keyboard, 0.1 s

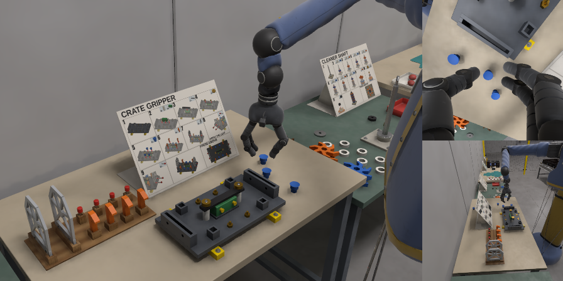R 179 775 1275, -2 100 1, -95 -2 33, 40, tips 0 -35 176, 15 28 177, -15 28 177. Base. Camera 919, 1 50 86, 100 -1 0

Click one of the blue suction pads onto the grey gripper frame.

> d5 f3 w7 x13 thumb 0 6 -2 index 0 -5 -2 middle 0 -5 -2
